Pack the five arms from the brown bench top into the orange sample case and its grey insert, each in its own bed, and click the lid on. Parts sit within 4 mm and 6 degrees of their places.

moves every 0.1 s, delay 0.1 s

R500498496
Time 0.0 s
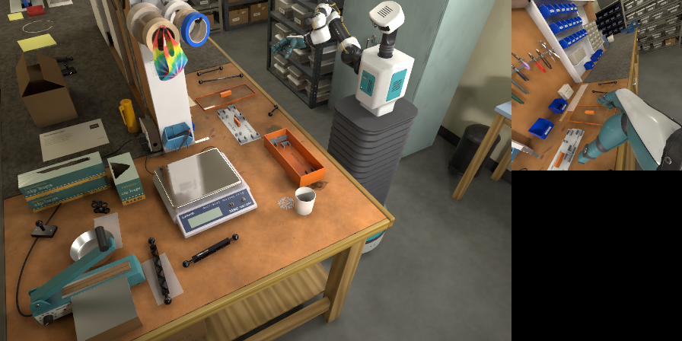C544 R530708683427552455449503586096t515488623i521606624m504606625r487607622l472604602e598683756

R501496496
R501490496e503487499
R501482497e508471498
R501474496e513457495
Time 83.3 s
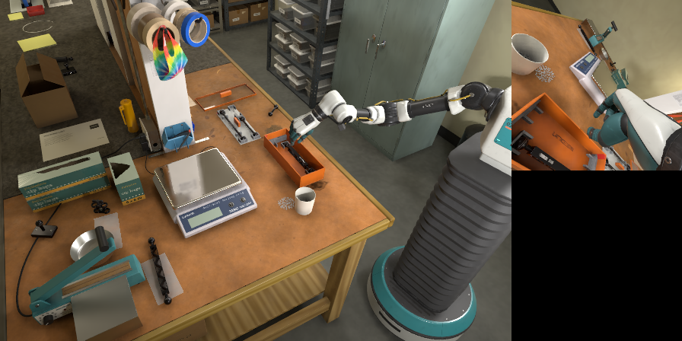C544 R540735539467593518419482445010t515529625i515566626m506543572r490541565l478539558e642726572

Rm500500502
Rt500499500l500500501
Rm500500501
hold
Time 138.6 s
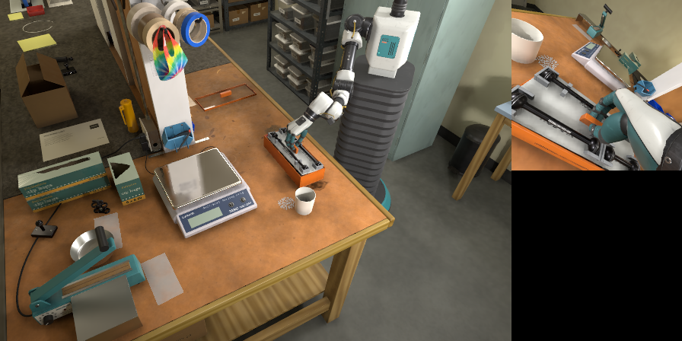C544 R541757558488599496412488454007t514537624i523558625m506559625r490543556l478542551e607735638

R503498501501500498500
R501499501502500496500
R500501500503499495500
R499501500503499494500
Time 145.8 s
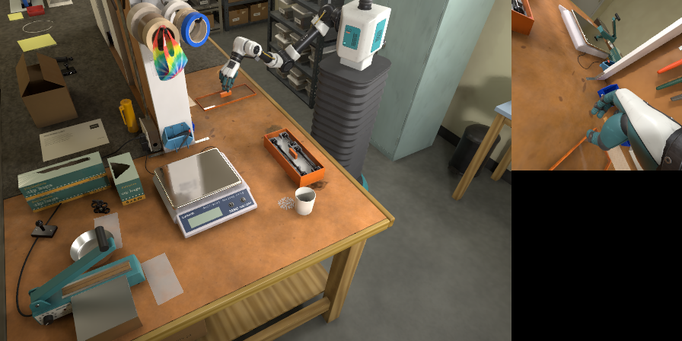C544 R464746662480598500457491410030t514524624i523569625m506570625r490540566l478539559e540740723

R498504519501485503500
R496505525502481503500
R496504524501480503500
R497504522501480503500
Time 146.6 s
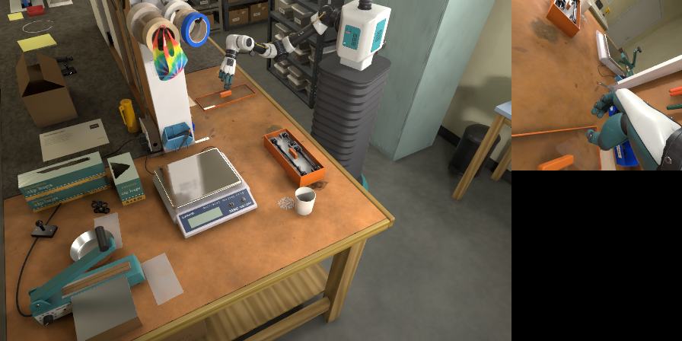C544 R460751678472596493504494400030t514524624i523569625m506570625r490540566l478539559e532732747

R497504523501481503500
R497505523502481503500
R496504523502481503500
R497504522502481504500
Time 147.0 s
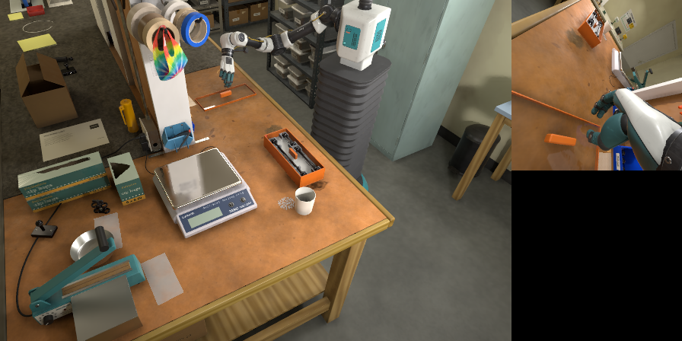C544 R459753688471595487532497405030t514524624i523569625m506570625r490540566l478539559e530726752

R497504521501482503500
R499502513501488502500
R501500505
hold
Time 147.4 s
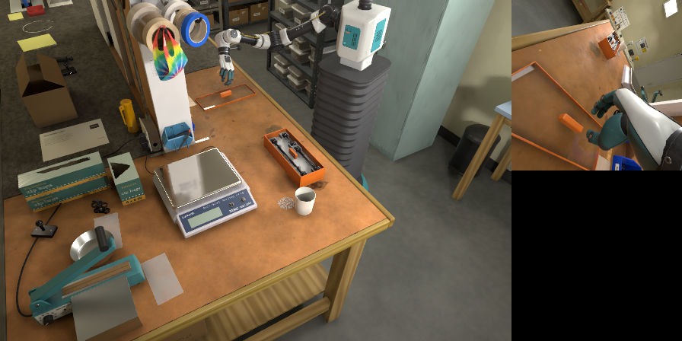C544 R457755695470594482551500414030t514524624i523569625m506570625r490540566l478539559e528724752

hold
hold
R501513500
R501528500
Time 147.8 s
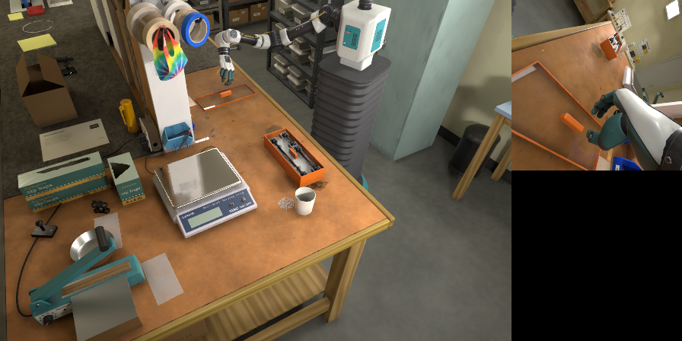C544 R457755695470594483551500414030t514524624i523569625m506570625r490540566l478539559e528724751

R502535500
R502530500
R502523500
R502515500
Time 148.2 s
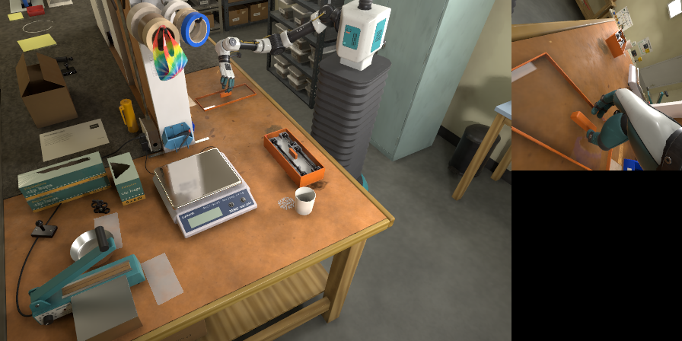C544 R457769695471594483550500414030t514524624i523569625m506570625r490540566l478539559e530728749

R502508500
hold
hold
hold
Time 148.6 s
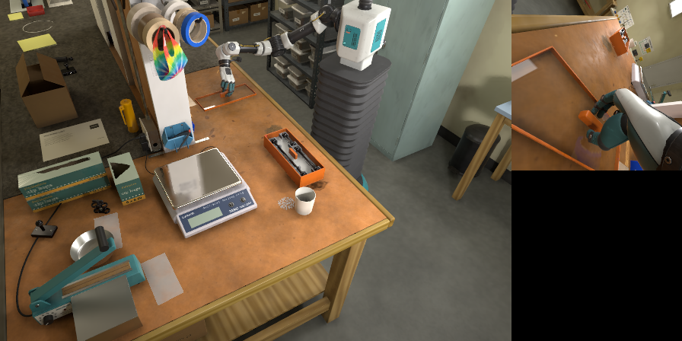C544 R457773694471594483550500414030t514524624i523569625m506570625r490540566l478539559e531729749

hold
Rt501504500i500497500m500496500
hold
Rt500504500i500497500m500496500
Rt500504500i500496500m500496500
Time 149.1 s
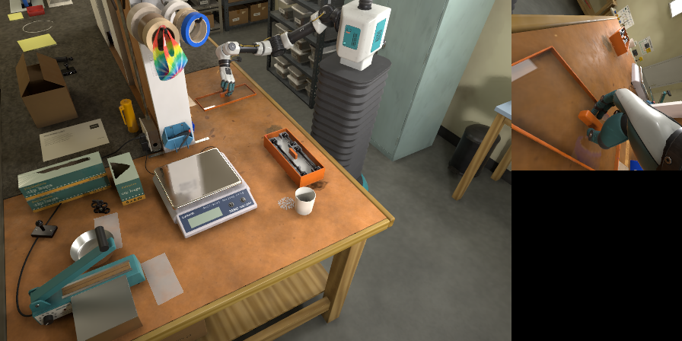C544 R457773695470594483550500414023t515528624i523566625m506566625r490540566l478539559e531729749

Rm500496500
Rt500504500i500496500m500496500
Rt500503500i500496500m500496500
Rt500504500m500496500
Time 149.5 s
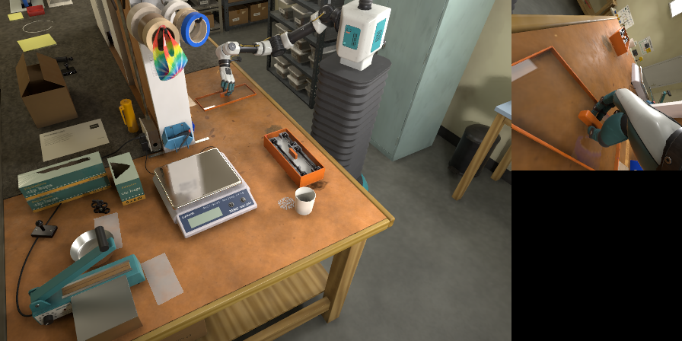C544 R457773695470594483550500414015t515531624i523562625m506561625r490540566l478539559e531729749

Rt500499500i500496500m500495500
Rt500501500i500501500m500499500
Rt501509497i500497499m500497498r500500499
Rt502518495i499495498m499494497r500500497l501500497
Rt502521493i499492497m499492496
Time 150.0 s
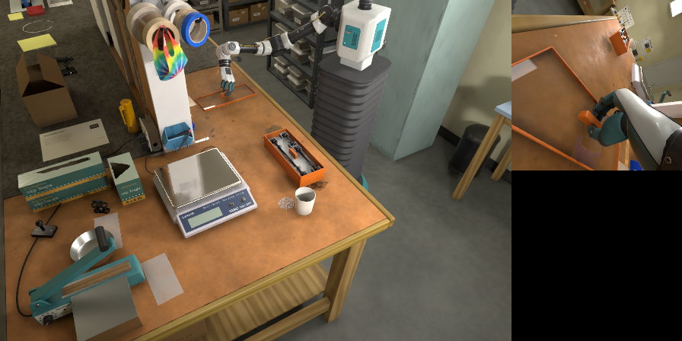C544 R457773695470594483550500414012t515533624i524560625m506560625r490540565l478539558e531729749

Rt502519493m499491496r500500497
Ri498491497m500490495r500500497l501501498
Rl501501498
Rr500500497l500501498
Ri499491497m499491496l500500498
R502496500r500501497l500500498
